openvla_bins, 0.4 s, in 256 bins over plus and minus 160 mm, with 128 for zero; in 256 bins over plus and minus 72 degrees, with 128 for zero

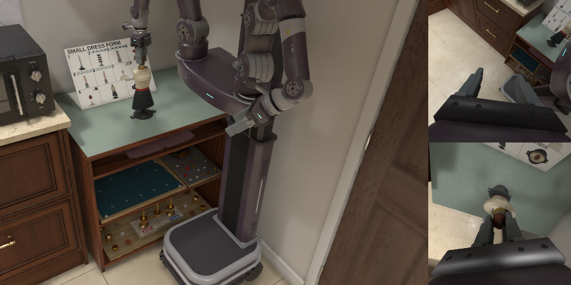R -332 -379 1856, -7 82 57, 39 -51 77, 29. L 62 -54 1208, -73 40 56, 32 -52 79, 69. Base. Camera 1884, 7 -81 -58

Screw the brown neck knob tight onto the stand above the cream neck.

128 128 128 128 129 129 107 128 128 128 128 128 128 188 128 128 128
